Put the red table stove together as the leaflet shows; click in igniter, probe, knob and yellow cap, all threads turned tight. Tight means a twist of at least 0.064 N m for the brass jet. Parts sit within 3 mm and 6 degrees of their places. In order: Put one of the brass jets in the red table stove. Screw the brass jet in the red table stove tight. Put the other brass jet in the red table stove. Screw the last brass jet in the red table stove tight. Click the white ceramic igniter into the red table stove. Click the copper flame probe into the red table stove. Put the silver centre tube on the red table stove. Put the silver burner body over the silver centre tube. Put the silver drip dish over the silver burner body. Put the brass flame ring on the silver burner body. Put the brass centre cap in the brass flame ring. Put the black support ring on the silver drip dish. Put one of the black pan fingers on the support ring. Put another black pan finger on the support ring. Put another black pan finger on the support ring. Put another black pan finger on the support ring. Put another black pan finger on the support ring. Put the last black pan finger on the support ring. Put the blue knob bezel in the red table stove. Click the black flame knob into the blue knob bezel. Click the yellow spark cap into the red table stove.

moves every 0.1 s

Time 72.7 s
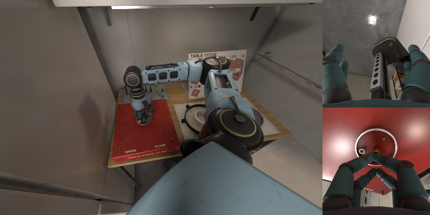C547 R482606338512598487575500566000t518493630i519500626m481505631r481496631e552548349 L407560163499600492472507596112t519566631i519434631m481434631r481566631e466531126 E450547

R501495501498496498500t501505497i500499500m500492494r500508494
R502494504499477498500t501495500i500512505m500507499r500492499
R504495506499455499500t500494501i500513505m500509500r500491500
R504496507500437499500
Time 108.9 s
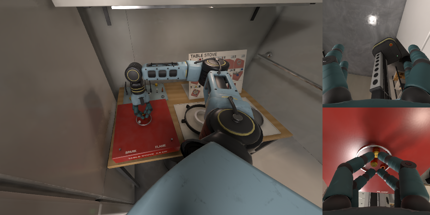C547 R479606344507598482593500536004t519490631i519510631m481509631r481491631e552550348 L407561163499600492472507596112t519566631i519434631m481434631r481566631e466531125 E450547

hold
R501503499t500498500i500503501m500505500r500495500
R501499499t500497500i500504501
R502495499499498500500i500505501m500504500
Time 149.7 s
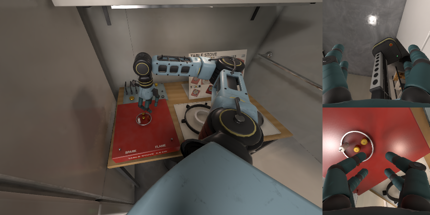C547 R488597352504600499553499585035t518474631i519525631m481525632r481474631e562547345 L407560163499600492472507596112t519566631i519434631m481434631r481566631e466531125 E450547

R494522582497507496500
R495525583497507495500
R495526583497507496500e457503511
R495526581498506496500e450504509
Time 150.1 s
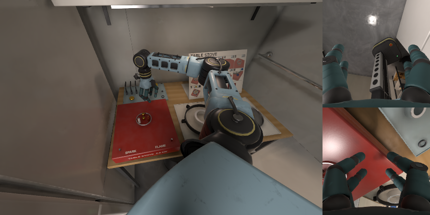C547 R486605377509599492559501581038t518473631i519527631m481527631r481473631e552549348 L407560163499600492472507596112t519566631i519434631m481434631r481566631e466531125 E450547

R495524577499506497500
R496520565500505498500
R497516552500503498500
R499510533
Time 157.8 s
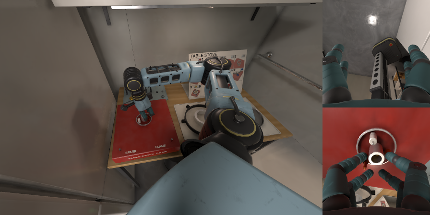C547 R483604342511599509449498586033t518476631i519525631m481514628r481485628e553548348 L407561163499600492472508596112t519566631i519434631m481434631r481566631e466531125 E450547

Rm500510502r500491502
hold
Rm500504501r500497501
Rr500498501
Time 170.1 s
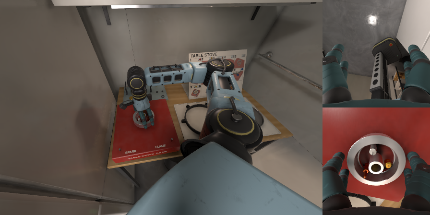C547 R480604340500600500449500586111t519435631i519565631m481565631r481435631e556550347 L407560163499600492472508596112t519566631i519434631m481434631r481566631e466531125 E450547

R529475506500496500500t500506500i500494500m500494500r500506500
R541487509500495500500t500512500i500488500m500488500r500513500
R549497510500494500500t500512500m500488500
R552504511500494499500t500512500i500489500m500489500r500512500
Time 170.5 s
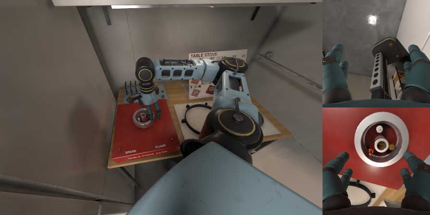C547 R488598342499600501446499584098t519443631i519558632m481558631r481442631e566548343 L407560163499600492472508596112t519566631i519434631m481434631r481566631e466531125 E450547

R553507511500494499500t500512500i500489500m500489500r500511500
R553508512500493499500t500512500i500489500m500489500r500512500
R553508512500493499500t500512500i500489500m500489500r500512500
R553508511500492499500t500512500i500489500m500489500r500512500
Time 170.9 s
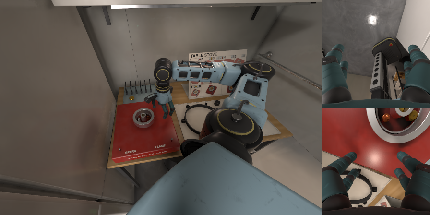C547 R506601346499600501439499579069t519459631i519544632m481544631r481457631e581547333 L407560163499600492472507596112t519566631i519434631m481434631r481566631e466531125 E450547

R553508511500492499500t500512500i500489500m500489500r500512500e538497461
R553508511500492499500t500512500i500489500m500489500r500512500e535499459
R553508512500492500500t500512500i500489500m500488500r500512500e531500458
R553509512500492500500t500512500i500488500m500488500r500512500
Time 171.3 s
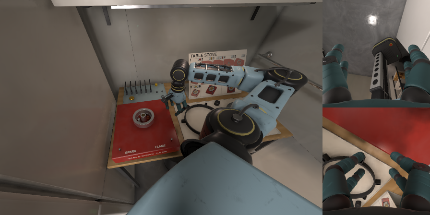C547 R522603350500600501433499574042t519473631i519532632m481532632r481470631e593546320 L407560163499600492472507596112t519566631i519434631m481434631r481566631e466531125 E450547

R553508512500491499500t500511500i500487500m500487500r500513500
R553508512500491499500t500505500i500487500m500487500r500508500
R552508512500491499500t500504500i500493500m500494500r500506500
R553508512500491499500i500498499m500498499r500502499e513498467
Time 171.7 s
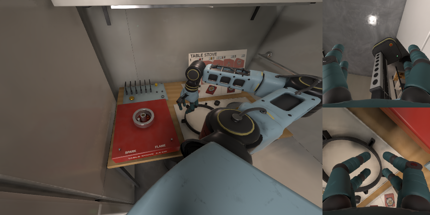C547 R539606354499600500426499567019t519483631i519519632m481519632r481481631e599545308 L407560163499600492472507596112t519566631i519434631m481434631r481566631e466531125 E450547

R553508511500491499500t500506498i500492497m500492497r500509497e511500469
R553508512500491499500t500501500i500498500m500497500r500502500
R553509511500491499500t500499500m500498500
R552509512500491499500i500501501
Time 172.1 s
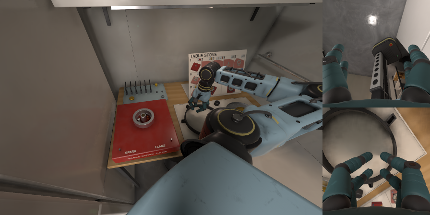C547 R553609357500600500420500561012t519486631i519515630m481515630r481486630e602545299 L407561163499600492472507596112t519566631i519434631m481434631r481566631e466531125 E450547

R552508512500491499500
R552508512500492499500
R553508512500492500500e503503486
R553508512501492500500
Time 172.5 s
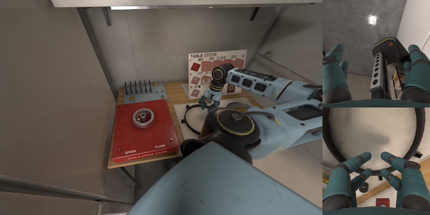C547 R571612361500600500415500552016t519484631i519516631m481516631r481484631e604544293 L407561163499600492472507596112t519566631i519434631m481434631r481566631e466531125 E450547

R552508512501492500500
R552508512501493499500
R552508512500493499500
R552508512500493499500
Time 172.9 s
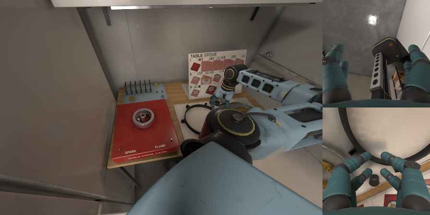C547 R588614365499600500411499545016t519484631i519516631m481516631r481484631e604545292 L407561163499600492472507596112t519566631i519434631m481434631r481566631e465531125 E450547

R551508512500494499500
R548508511500495499500
R543506510501496499500e499507507
R530504507501497499500
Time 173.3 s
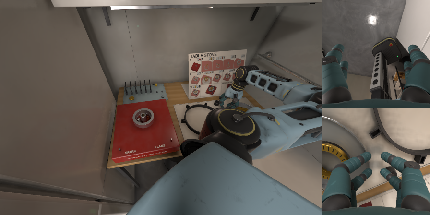C547 R603617368499600500408499539016t519484631i519516631m481516631r481484631e603546294 L407561163499600492472507596112t519566631i519434631m481434631r481566631e465531125 E450547

hold
hold
hold
hold
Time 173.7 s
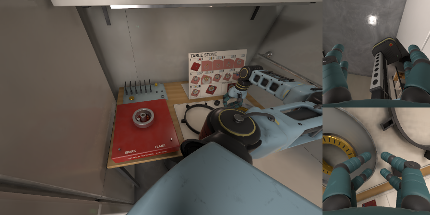C547 R607617369500600500407500538016t519484631i519516631m481516631r481484631e603547294 L407560163499600492472507596112t519566631i519434631m481434631r481566631e465531125 E450547

hold
hold
hold
R498500500
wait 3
R499508501
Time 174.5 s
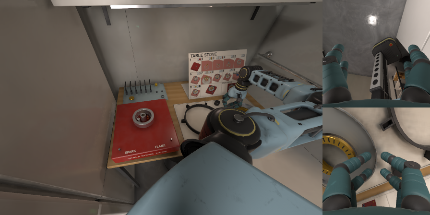C547 R607617369500600500407500538016t519484631i519516631m481516631r481484631e603547294 L407560163499600492472507596112t519566631i519434631m481434631r481566631e465531125 E450547

R500517502
R501523502
R501523502
R500516501
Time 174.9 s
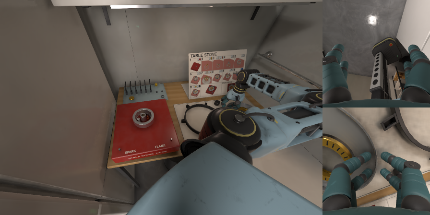C547 R607623370500600500407500538016t519484631i519516631m481516631r481484631e603549296 L407560163499600492472507596112t519566631i519434631m481434631r481566631e465531125 E450547

hold
hold
Rt500505500i500495500m500496500r500505500
hold
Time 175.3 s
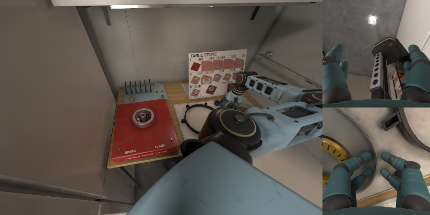C547 R607625370500600500407500538014t519485631i519515631m481515631r481484631e603549296 L407560163499600492472507596112t519566631i519434631m481434631r481566631e465531125 E450547

Rt500505500i500495500m500496500r500505500
Rt500505500i500494500m500496500r500505500
Rt500505500i500495500m500496500r500505500
Rt500505500i500495500m500496500r500505500
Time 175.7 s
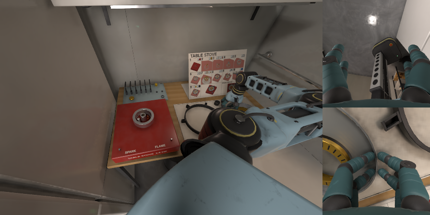C547 R607625370500600500407500538002t519491631i519509631m481511631r481490631e603549296 L407560163499600492472507596112t519566631i519434631m481434631r481566631e465531125 E450547

Rt500500499i500495500m500496500r500505500
Rt500499500i500499500m500496501r500501500
Rt500502499i500497499m500499500r500502499
R499501500t500517492i500477486m500479488r500524486
Rt500530481i500460467m500462469r500541467
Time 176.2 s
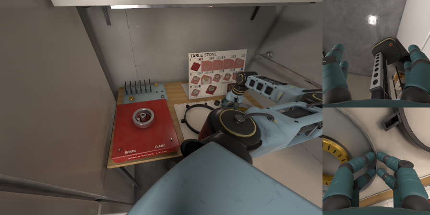C547 R607625370500600501407500538000t519491631i519507632m481508632r481491632e603549296 L407560163499600492472507596112t519566631i519434631m481434631r481566631e465531125 E450547

Rt500536471i500453449m500455451r500548449
Rt500534472i500454450m500456453r500546451
Rt500534473m500456453
hold
Rt500533474
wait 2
R499486500
R498472500
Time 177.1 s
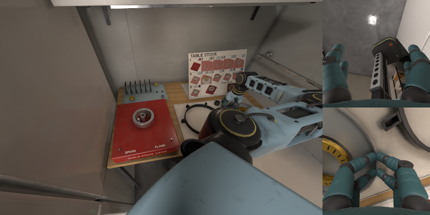C547 R607625370500600501407500538000t518494630i519506631m481506630r481494630e603549296 L407560163499600492472507596112t519566631i519434631m481434631r481566631e465531125 E450547

R494457500
R488450499
R475453499
R462461499499501499500e500491498
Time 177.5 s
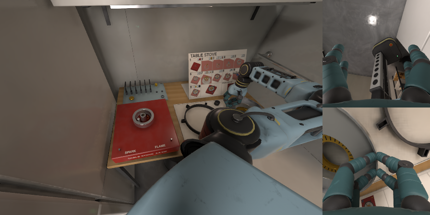C547 R604611370500600501408499538000t518494630i519505631m481506630r481494631e603545294 L407560163499600492472507596112t519566631i519434631m481434631r481566631e465531125 E450547

R451471501499504499500
R446477503499507499500
R445481505499510499500
R444483506499512500500
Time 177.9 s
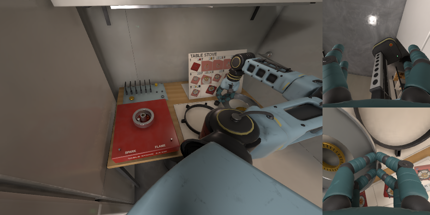C547 R589603371501600500410501543000t518494630i519505631m481506630r481494631e603543296 L407560163499600492472507596112t519566631i519434631m481434631r481566631e465531125 E450547

R445484506499514500500
R446485506500515500500
R446487505499516499500
R447488504499516499500e491502526
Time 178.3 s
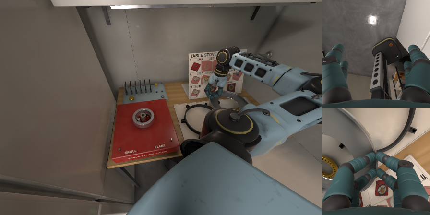C547 R573598373501600500418501557000t518494630i519505631m481506630r481494631e601542302 L407560163499600492472507596112t519566631i519434631m481434631r481566631e465531125 E450547

R448489503499517499500
R449490503499517499500
R450491502499518499500
R451492500499518500500
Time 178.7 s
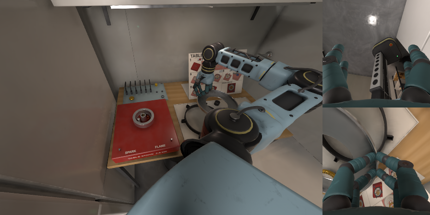C547 R557595374502600498430503571000t518494630i519505631m481506630r481494631e598542311 L407560163499600492472507596112t519566631i519434631m481434631r481566631e465531125 E450547

R452493498499519500500
R453493497500519500500
R453494496499519499500t501533475m500456452
R454495495499519499500
